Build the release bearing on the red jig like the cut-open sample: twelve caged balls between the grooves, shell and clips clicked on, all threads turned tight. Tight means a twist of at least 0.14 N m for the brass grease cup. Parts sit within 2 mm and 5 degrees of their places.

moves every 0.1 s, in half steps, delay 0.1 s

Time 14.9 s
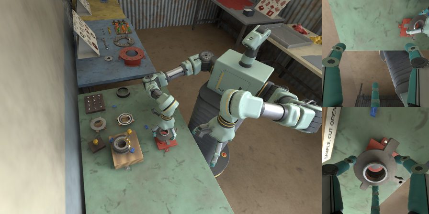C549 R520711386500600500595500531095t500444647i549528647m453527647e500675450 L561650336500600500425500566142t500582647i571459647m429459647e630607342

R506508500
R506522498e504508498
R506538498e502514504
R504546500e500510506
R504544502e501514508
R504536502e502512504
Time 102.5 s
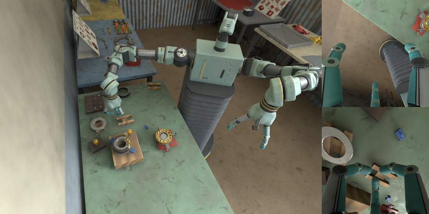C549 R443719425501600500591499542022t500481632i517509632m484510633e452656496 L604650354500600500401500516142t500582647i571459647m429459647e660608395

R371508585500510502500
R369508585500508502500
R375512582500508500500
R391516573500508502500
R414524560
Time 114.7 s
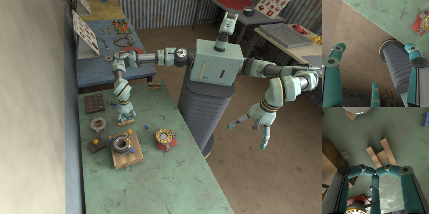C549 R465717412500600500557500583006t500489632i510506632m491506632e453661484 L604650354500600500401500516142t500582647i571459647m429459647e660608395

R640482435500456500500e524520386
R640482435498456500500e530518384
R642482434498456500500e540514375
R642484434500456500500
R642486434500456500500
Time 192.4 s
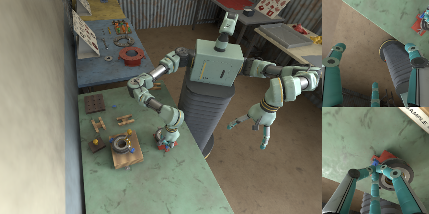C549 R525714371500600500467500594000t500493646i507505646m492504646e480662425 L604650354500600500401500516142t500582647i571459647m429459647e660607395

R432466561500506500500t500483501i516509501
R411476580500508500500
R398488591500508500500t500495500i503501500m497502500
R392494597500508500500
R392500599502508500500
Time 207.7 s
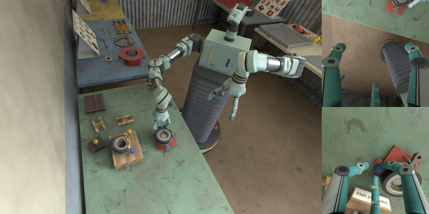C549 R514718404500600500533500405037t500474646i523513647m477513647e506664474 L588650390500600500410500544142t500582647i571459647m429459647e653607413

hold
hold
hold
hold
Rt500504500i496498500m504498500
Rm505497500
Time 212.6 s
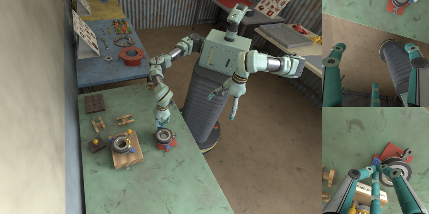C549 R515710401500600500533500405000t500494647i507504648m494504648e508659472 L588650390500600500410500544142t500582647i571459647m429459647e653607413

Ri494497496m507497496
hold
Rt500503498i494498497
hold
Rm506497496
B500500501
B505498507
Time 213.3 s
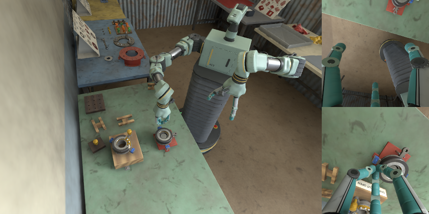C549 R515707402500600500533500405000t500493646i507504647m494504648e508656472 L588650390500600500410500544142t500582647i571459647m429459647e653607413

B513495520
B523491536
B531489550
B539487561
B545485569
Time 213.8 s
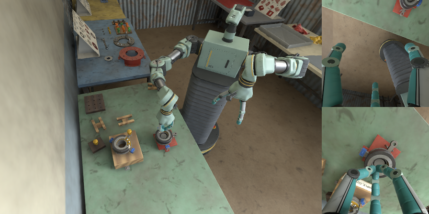C549 R520707387500600499541500409000t500493646i507504647m494504648e508656455 L595650382500600500407500536142t500582647i571459647m429459647e656608410

Ri495498497 B548484574
R502494504 B549484576
B548484575
B544485570
Rt500502498 B539487561
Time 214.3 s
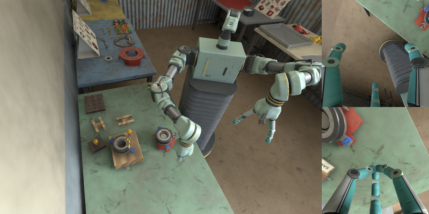C549 R542707345500600500563500423000t500493646i507504647m494504648e512656409 L615650359500600500401500511142t500582647i571459647m429459647e668607403

Rm506497497 B532489550
B524491537
B514494523
hold
hold
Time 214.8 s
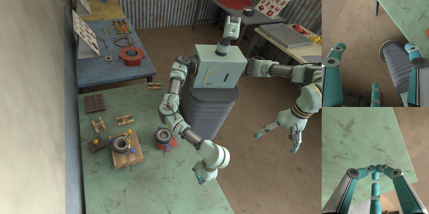C549 R561707322500600500575500434000t500493645i507504647m494504647e521656380 L631650348500600500400500494142t500582647i571459647m429459647e677607401

hold
hold
hold
hold
hold
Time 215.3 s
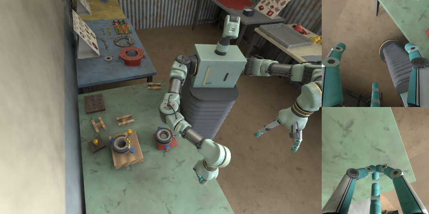C549 R562707322500600500575500434000t500493645i507504647m494504647e521656380 L632650349500600500400500494142t500582647i571459647m429459647e676607401

hold
Ri494497497
hold
hold
Rt500503499
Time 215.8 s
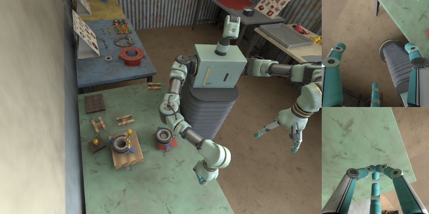C549 R562707322500600500575500434000t500493645i507504647m494504647e521656380 L631650349500600500400500494142t500582647i571459647m429459647e677607401

hold
hold
R483496511500490500500t500501499i496498498m505498497
R463494518500478500500t500494500i503503499m497503499
R432492529500460500500t500483501i513508500m487509500
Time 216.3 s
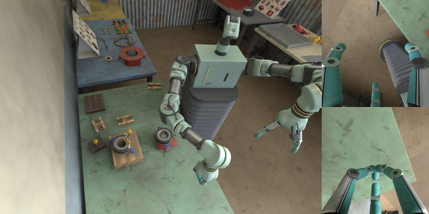C549 R561707322500600500576500435000t500493646i507504647m494504648e521656380 L631650349500600500400500494142t500582647i571459647m429459647e676607401

R404490538500442500500t500480501i516511500m483511500
R381488548500428500500
R365488555500420500500i508504500
R360486559500414500500m497501500
R356486560500412500500
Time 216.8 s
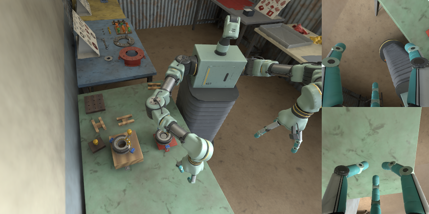C549 R544706329500600499594500466038t500472647i522514647m477514647e503654387 L631650349500600500400500494142t500582647i571459647m429459647e677607401

R356486560500412500500t500501500
R356486560502412502500
R358486560502412502500m500499499
R358486560502410502500
R358486560500410500500
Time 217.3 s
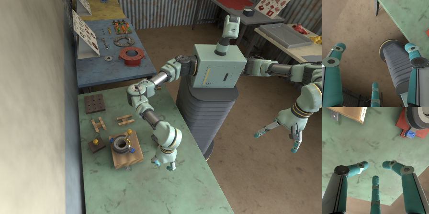C549 R516703339500600499597500523039t500473647i524514647m477514647e481650402 L631650349500600500400500494142t500582647i571459647m429459647e676607401

R358486560500410500500
R358486560500412500500
R358488560500412502500
R356490560500412502500
R358492560500410502500
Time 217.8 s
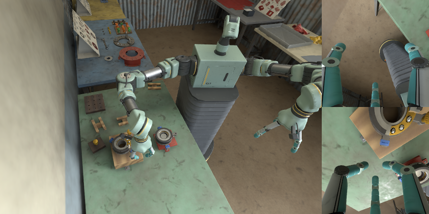C549 R488701350500600500568500573039t500473647i524514647m477513646e467647418 L631650349500600500400500494142t500582647i571459647m429459647e676607401

R358494560500410500500
R358496560500410500500
R358496560500410500500
R361496557500412502500
R375498552500422502500
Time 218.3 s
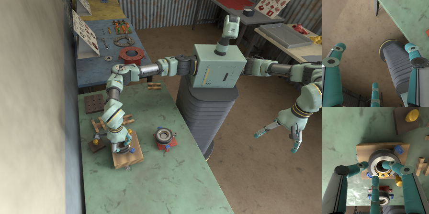C549 R460701361501600500516500599039t500473647i524514647m477513646e460647432 L631650349500600500400500494142t500582647i571459647m429459647e677607401

R393498545500432502500
R412504538500444502500
R424514533500452502500
R424532533500452502500
R420546535498450502500
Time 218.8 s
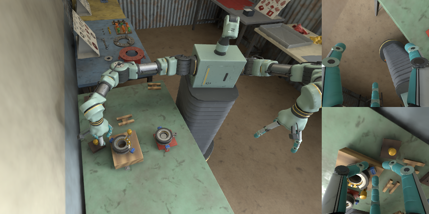C549 R439702369501600500471500596039t500473647i524514647m477513646e457647437 L631650349500600500400500494142t500582647i571459647m429459647e677607401

R428550533498454502500
R442544526498462500500
R465528516
R483514509500488500500
hold
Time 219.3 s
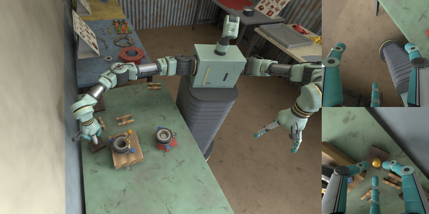C549 R426711374501600500446501584039t500473647i524514647m477513646e457650438 L631650349500600500400500494142t500582647i571459647m429459647e677607401

R500498504500498502500
R502496504
hold
hold
hold
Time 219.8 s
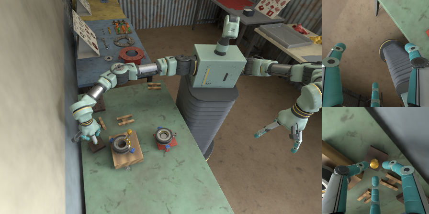C549 R425712374500600500444500583039t500473647i524514647m477513646e457650438 L631650349500600500400500494142t500582647i571459647m429459647e677607401

hold
hold
R506494502
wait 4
R506514504
R508530505
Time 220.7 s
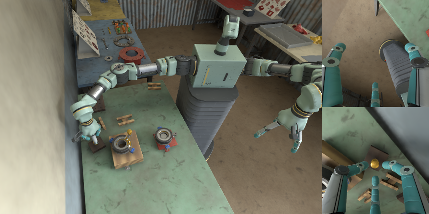C549 R425711374500600500445500583039t500473647i524514647m477513646e457650438 L631650349500600500400500494142t500582647i571459647m429459647e677607401

R508542505
R506542506
R504530504
R504516504
hold
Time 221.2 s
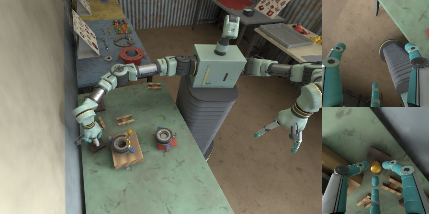C549 R426718374500600500445500583039t500473647i524514647m477513646e457652438 L631650349500600500400500494142t500582647i571459647m429459647e677607401

hold
hold
Rt500504500i496498500m503498500
Rt500505500
Rt500505500i496497500m503498500
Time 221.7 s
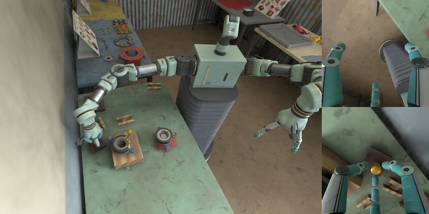C549 R426719374500600500445500583035t500475647i522513647m478513646e457653438 L631650349500600500400500494142t500582647i571459647m429459647e677607401

Rt500505500i496497500m504498500
Rt500505500i496497500
Rt500505500i496498500m504498500
Rt500505500i495498500m504498500
Rt500499500i500500499
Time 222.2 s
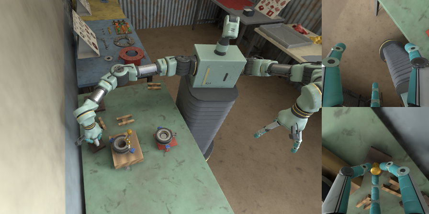C549 R426719374500600500445500583023t500482647i518510647m483510646e457653438 L631650349500600500400500494142t500582647i571459647m429459647e677607401

Rt500501499i498498499m501500500
Rt500512494i485491492m513493493
Rt500522488i473485483m524486484
Rt500521489i474485483
R502492502
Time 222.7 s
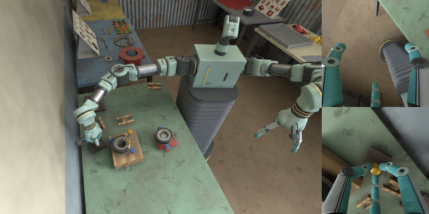C549 R426720374500600500445500583019t500484646i516510646m485509646e457653438 L631650349500600500400500494142t500582647i571459647m429459647e677607401

R502478502t500519490i476485484
R506458504500498500500
R524436506500486500500
R549418511500472500500
R583406515500450500500
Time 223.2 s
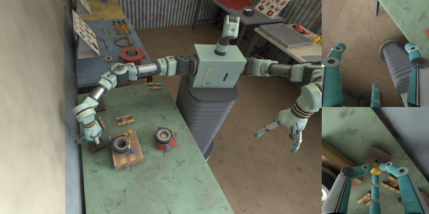C549 R427714375500600500442500581019t500484646i515510646m485509646e456651439 L631650349500600500400500494142t500582647i571459647m429459647e677607401

R610400521500434500500
R630408523500422500500t500521488i473483480m526485481
R638420525500416500500t500524486i470482477m529483478
R642440525500412500500t500526484i467480474m532482475
R644456526502410500500
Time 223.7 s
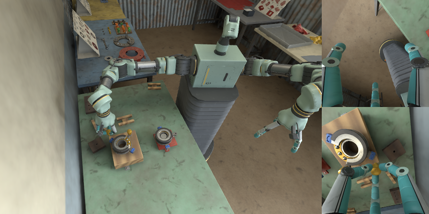C549 R449697378500600499412500548018t500484646i515509646m485509645e454649448 L631650349500600500400500494142t500582647i571459647m429459647e677607401

R646472526502410500500
R646482526502410500500
R646492526502410500500
R646502526502410498500e508484473
R644510526502410498500e510478467
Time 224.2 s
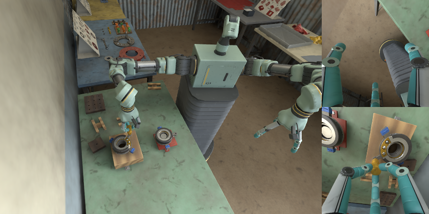C549 R476693382499600500400499491018t500484646i515509646m485509645e454648449 L631650349500600500400500494142t500582647i571459647m429459647e676607401

R644518526500412498500e513482457
R644522526500412498500e519478447
R646524526500412498500e524480434
R646524526500410498500
R646524526502410498500
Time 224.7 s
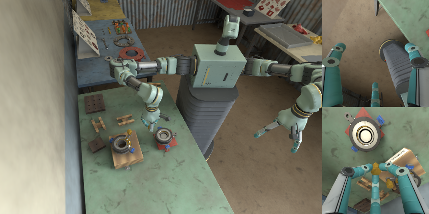C549 R503697387499600499423499437018t500484646i515509646m485509645e456645441 L631650349500600500400500494142t500582647i571459647m429459647e676608401

R644524525500412498500
R640524525500414498500
R628522524500422498500
R612520521500432500500
R583522517500450500500
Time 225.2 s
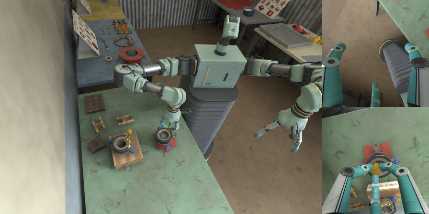C549 R529702391500600499469499405018t500484646i515509646m485509645e465641423 L631650349500600500400500494142t500582647i571459647m429459647e676607401

R557526512502466500500
R531534508502482498500t500521489i473484481m526484482
R516536505t500518491i476486485m523486485
R506528504500496498500
Rt500519490i476486484
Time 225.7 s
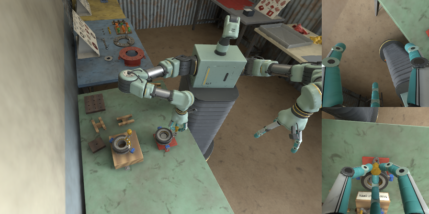C549 R538708393500600500487500401018t500484646i515509646m485509645e471641413 L631650349500600500400500494142t500582647i571459647m429459647e676607401

hold
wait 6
R500498502
hold
hold
hold
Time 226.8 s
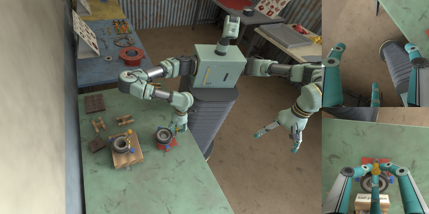C549 R538710393500600500488500401018t500484646i515509646m485509645e471643413 L631650349500600500400500494142t500582647i571459647m429459647e676607401

R500506500
R500514500
R500520500
R500520500
R500514502
hold
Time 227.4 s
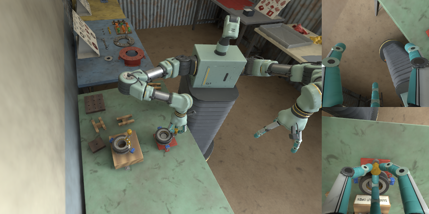C549 R538712392500600500488500401018t500484646i516509646m485509645e471644413 L631650349500600500400500494142t500582647i571459647m429459647e676607401

Rt500522488i473484481m525485482
Rt500524486i470482478m528483479
Rt500527484i467481475m531482476
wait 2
R500504502500528500500
R500504500500556500500
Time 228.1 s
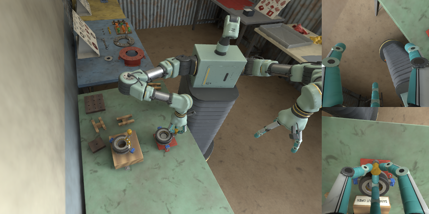C549 R538713392500600500488500401018t500484646i516509646m485508645e471645413 L631650349500600500400500494142t500582647i571459647m429459647e676607401

R500504500500594500500
R500504500500622500500
R498504502500640500500e502520498
R498502502500648500500
R498502502500652500500
